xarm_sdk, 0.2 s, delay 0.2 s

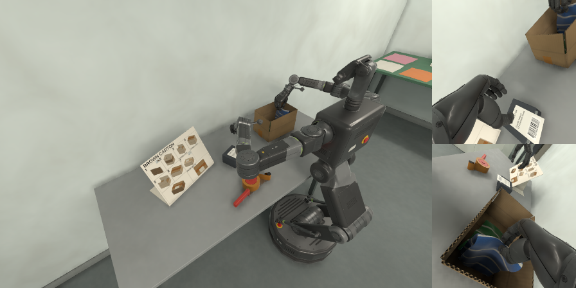R 520 -152 977, 0 -3 -100, 4 100 -3, 0, tips 16 43 122, 20 58 125, 4 57 125, -13 52 122, -27 54 109. L 420 318 1023, 9 -4 -99, -93 35 -10, 45, tips 15 -17 124, 21 -77 125, 4 -77 125, -13 -78 122, -27 -79 109. Base. Camera -385 930 1876, 65 -35 -67, -54 -84 -8
right.set_servo_cartesian([520.4, -152.1, 976.7, -178.1, 0.3, 177.7])
right.set_gripper_position(2)
right.move_thumb(15.5, 42.6, 122.0)
right.move_index(20.4, 58.0, 125.4)
right.move_middle(4.0, 57.4, 124.6)
right.move_ring(-12.8, 52.2, 121.7)
right.move_little(-27.4, 54.2, 109.2)
left.set_servo_cartesian([419.9, 317.7, 1023.3, -174.1, -0.3, -110.8])
left.set_gripper_position(402)
left.move_thumb(14.8, -16.5, 124.2)
left.move_index(21.3, -76.9, 125.1)
left.move_middle(3.8, -77.1, 125.2)
left.move_ring(-12.7, -77.9, 121.7)
left.move_little(-27.3, -79.3, 109.3)
base.move(0.0, 0.0, 0.0)

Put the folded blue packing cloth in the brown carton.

right.set_servo_cartesian([521.6, -130.0, 959.7, -177.4, 0.1, 177.8])
right.set_gripper_position(0)
right.move_thumb(19.8, 69.2, 107.8)
right.move_index(19.7, 39.4, 117.2)
right.move_middle(5.0, 48.9, 120.6)
right.move_ring(-12.7, 52.0, 121.4)
right.move_little(-27.0, 54.7, 109.2)
left.set_servo_cartesian([420.1, 318.0, 1023.1, -174.1, -0.3, -110.8])
left.set_gripper_position(401)
left.move_thumb(14.6, -16.4, 124.1)
left.move_index(21.3, -77.3, 125.0)
left.move_middle(3.8, -77.0, 125.2)
left.move_ring(-12.8, -77.7, 121.7)
left.move_little(-27.2, -79.1, 109.3)
